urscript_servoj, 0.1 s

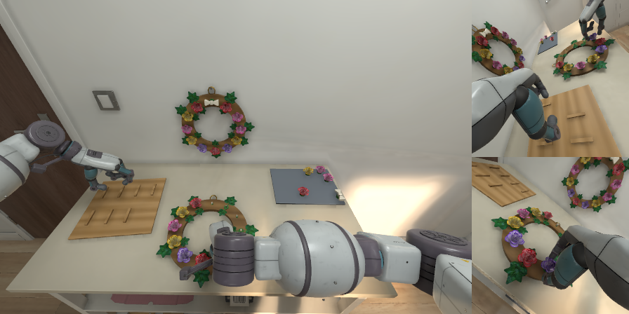R joints 72 32 -85 132 17 -94 81, 488 46 59, 0 0 -100, 99 17 0, 22, tips 21 28 154, 22 87 155, 9 54 91. L joints 68 65 -45 86 104 -72 -60, 694 439 143, 0 0 -100, -35 94 0, 31, tips 24 -23 135, 24 -93 136, 8 -55 93. Torso joints 491. Base. Head 0 38. Camera 195 0 670, 79 0 -62, 0 -100 0
servoj([1.2613, 0.5610, -1.4826, 2.2973, 0.2966, -1.6440, 1.4106]) # right
rq_move(209) # right
set_thumb([0.021, 0.028, 0.154]) # right
set_index([0.022, 0.087, 0.155]) # right
set_middle([0.009, 0.054, 0.091]) # right
servoj([1.1790, 1.1261, -0.7921, 1.5095, 1.8099, -1.2572, -1.0414]) # left
rq_move(189) # left
set_thumb([0.024, -0.023, 0.135]) # left
set_index([0.024, -0.093, 0.136]) # left
set_middle([0.008, -0.055, 0.093]) # left
set_torso([0.491])
set_base([0.000, 0.000, 0.0000])
set_head([-0.0001, 0.6649])

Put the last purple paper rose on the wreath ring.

servoj([1.2582, 0.5618, -1.4845, 2.2946, 0.2921, -1.6396, 1.4105]) # right
rq_move(215) # right
set_thumb([0.021, 0.029, 0.153]) # right
set_index([0.022, 0.085, 0.155]) # right
rq_move(190) # left
set_base([0.000, 0.000, -0.0001])
